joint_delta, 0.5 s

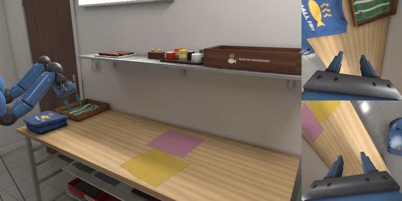R joints -4 15 120 -1 -115 -87, 534 -186 293, 35 -1 -94, -94 0 -35, 53. L joints -4 14 120 -1 -114 -87, 534 195 288, 35 -1 -94, 94 -1 35, 53. Torso joints 800. Base. Camera 264 -1520 724, 47 83 -30, 87 -50 -2

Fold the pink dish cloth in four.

R501501498501501500500 L499501498500501500500 B535410547
